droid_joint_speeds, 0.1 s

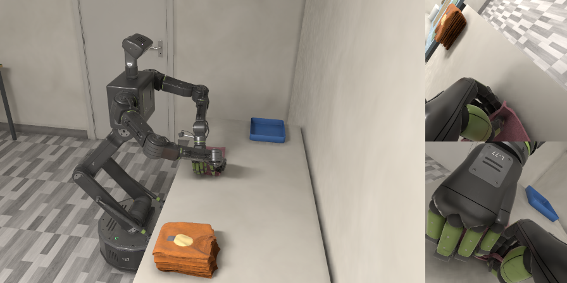R joints 73 46 -93 75 131 -56 -79, 498 -177 796, -3 16 -99, 5 99 16, 10, tips 16 38 122, 21 62 124, 4 65 124, -13 63 122, -28 65 109. L joints 81 -1 -104 81 79 -42 -8, 414 -173 796, 15 9 -98, 2 100 9, 11, tips 16 -39 120, 21 -64 124, 4 -65 124, -13 -64 121, -28 -66 110. Torso joints 378. Base. Camera 671 -1756 1827, -10 88 -47, 99 14 4

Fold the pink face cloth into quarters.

[-0.02, -0.03, 0.00, -0.01, -0.01, 0.02, 0.00, 0.97, 0.000, 0.000, 0.000, 0.000, 0.000, 0.000, 0.000, 0.000, 0.000, 0.000, -0.010, -0.001, -0.001, -0.028, 0.000, 0.01, 0.04, 0.00, 0.05, -0.01, 0.00, 0.00, 1.00, 0.000, -0.015, -0.010, 0.000, 0.010, -0.008, 0.000, 0.000, 0.000, 0.000, 0.000, 0.000, 0.000, 0.000, 0.000, 0.000, 0.000, 0.000, 0.00]
